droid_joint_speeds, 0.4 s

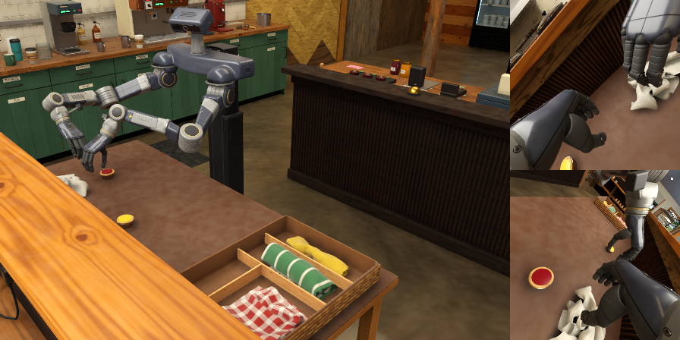R joints 16 78 -55 36 92 -93 -81, 618 -109 156, 3 3 -100, -14 99 3, 65, tips 15 7 124, 21 86 125, 4 87 125, -13 87 121, -28 89 109. L joints 21 72 -69 77 41 -77 41, 628 65 157, 3 3 -100, -99 15 -3, 37, tips 15 -21 125, 21 -73 126, 4 -73 126, -13 -74 122, -27 -75 110. Torso joints 593. Base. Camera 1338 1702 964, -63 -64 -44, -71 70 0

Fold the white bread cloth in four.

[0.00, 0.00, 0.00, 0.00, 0.00, 0.00, 0.00, 0.32, 0.000, 0.000, 0.000, 0.000, 0.000, 0.000, 0.000, 0.000, 0.000, 0.000, 0.000, 0.000, 0.000, 0.000, 0.000, 0.00, 0.00, 0.00, 0.00, 0.00, 0.00, 0.00, 0.61, 0.000, 0.000, 0.000, 0.000, 0.000, 0.000, 0.000, 0.000, 0.000, 0.000, 0.000, 0.000, 0.000, 0.000, 0.000, 0.000, 0.005, -0.101, 0.001]
